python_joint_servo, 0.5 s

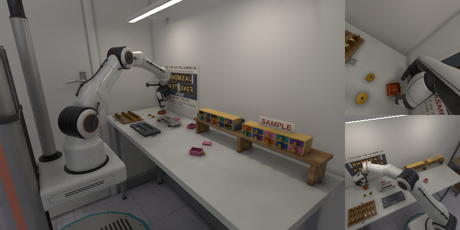R joints -29 43 67 18 47 -72, 700 451 51, 10 -4 -99, 36 93 0, 30, tips 21 31 177, 22 103 178, 9 61 105, -14 57 93, -31 56 84. Torso joints 339. Base. Camera -42 -792 405, 53 80 -28, 82 -57 -4
arm.servo_j([-0.510, 0.756, 1.170, 0.308, 0.816, -1.258])
arm.gripper.move(0.030)
arm.move_thumb(0.021, 0.031, 0.177)
arm.move_index(0.022, 0.103, 0.178)
arm.move_middle(0.009, 0.061, 0.105)
arm.move_ring(-0.014, 0.057, 0.093)
arm.move_little(-0.031, 0.056, 0.084)
torso.move(0.339)
base.move(0.000, 0.000, 0.000)

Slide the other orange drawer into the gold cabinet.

arm.servo_j([-0.460, 0.953, 0.884, 0.317, 1.202, -1.794])
arm.move_thumb(0.021, 0.030, 0.177)
arm.move_index(0.022, 0.102, 0.178)
arm.move_ring(-0.014, 0.057, 0.094)
arm.move_little(-0.030, 0.056, 0.084)
